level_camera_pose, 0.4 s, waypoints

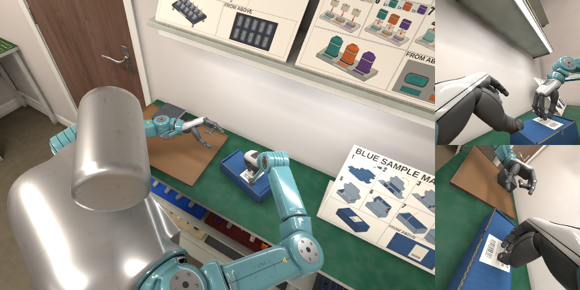R 164 833 604, 13 99 9, -45 -2 89, 12, tips 15 33 125, 21 59 125, 4 61 125. L 16 770 715, 78 42 -46, -61 66 -44, 41, tips 15 -8 125, 15 -85 126, 6 -43 74. Base. Camera 1741, 3 75 66, 100 -3 0
R541708401513599509455498589012t500500500i500500500m500500500 L504693429578542454439566456041t500500500i500500500m500500500 B500500500

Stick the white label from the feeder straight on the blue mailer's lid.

R540712400513599509455498589012i500501500m500501500 Li499500500m500500498
